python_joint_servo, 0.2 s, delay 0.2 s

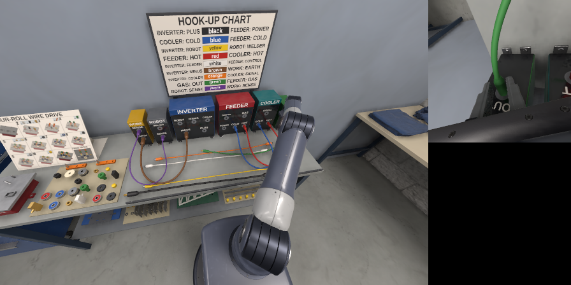R joints 33 72 28 -7 44 -37, 713 -449 118, 44 -39 -81, -3 89 -45, 24. Torso joints 574. Base. Head -8 48. Camera 20 141 719, 66 -9 -74, -14 -99 0
arm.servo_j([0.578, 1.258, 0.495, -0.129, 0.772, -0.654])
arm.gripper.move(0.024)
torso.move(0.574)
base.move(0.000, 0.000, 0.000)
head.move(-0.140, 0.837)

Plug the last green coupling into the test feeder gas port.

arm.servo_j([0.573, 1.131, 0.683, -0.142, 0.713, -0.635])
arm.gripper.move(0.027)
